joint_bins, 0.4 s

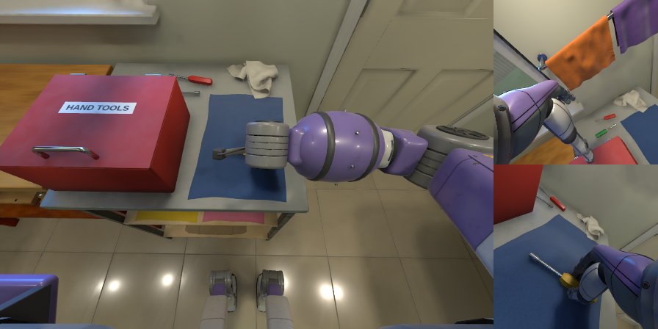R joints 79 29 -85 124 20 -97 89, 414 -21 872, 0 0 -100, 100 -4 0, 20, tips 15 31 124, 21 65 125, 4 65 125, -12 64 121. L joints 138 31 -51 70 66 -115 29, 540 215 1386, 0 0 -100, -100 0 0, 96, tips 15 12 123, 21 -106 124, 4 -106 125, -13 -107 122. Torso joints 450. Base. Head 0 62. Camera 143 0 1316, 47 0 -88, 0 -100 0

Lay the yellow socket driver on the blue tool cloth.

128 128 128 128 128 128 128 67 128 119 130 128 136 129 128 132 129 128 132 129 128 128 128 128 128 128 128 255 128 128 128 128 128 128 128 128 128 128 128 128 128 128 128 128 128 128
